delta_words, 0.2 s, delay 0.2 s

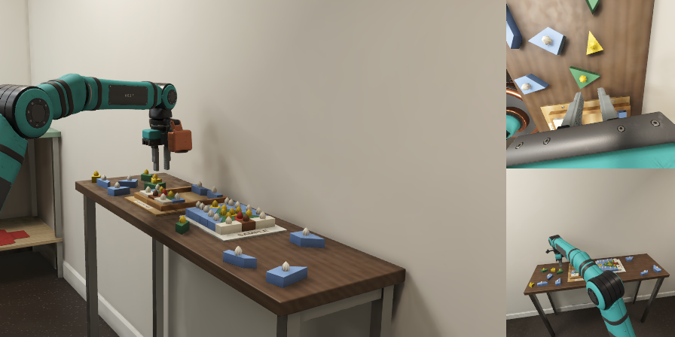R -283 357 1839, 1 100 0, 77 -1 64, 28. Camera 437, 0 19 98, 100 -3 0

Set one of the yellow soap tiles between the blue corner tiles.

R left 125 down 1 away 55 ccw 3
